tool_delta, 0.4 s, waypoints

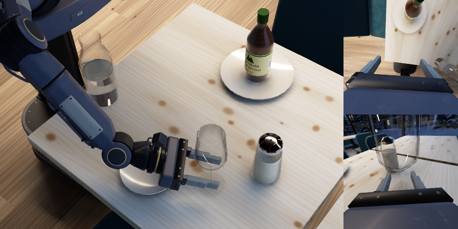R 42 978 622, 96 26 -13, -13 0 -99, 55. L 70 736 1098, 0 100 0, -61 0 -79, 110. Camera 1783, -4 78 63, 100 6 0

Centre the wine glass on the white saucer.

R501500506500500500460 L500500500
